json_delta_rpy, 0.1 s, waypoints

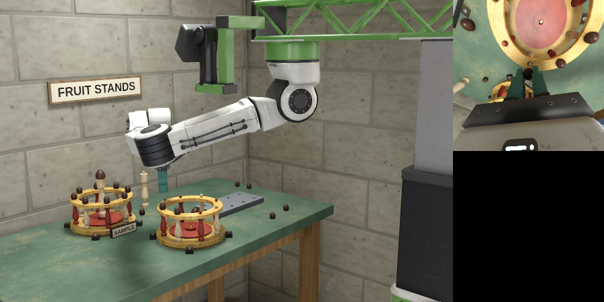R 790 71 162, 0 0 -100, -79 62 0, 19. Base. Camera -462 1088 625, 67 -71 -21, -73 -69 -1

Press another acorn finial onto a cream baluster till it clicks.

{"arm": {"position": {"x": -3.1, "y": 1.7, "z": -3.0}, "rotation": {"roll": 0.2, "pitch": -0.1, "yaw": -0.4}, "grip": 0.00}, "base": {"forward": 0.5, "left": 0.6, "turn_left": 0.0}}
